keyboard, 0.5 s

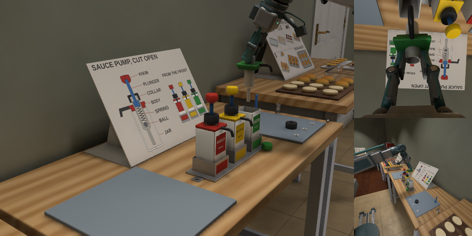R 200 145 1055, -35 90 25, -52 4 -85, 26. Base. Camera 425, 0 29 96, 100 1 0

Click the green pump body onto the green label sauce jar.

> f86 w5 k1 e2 x26
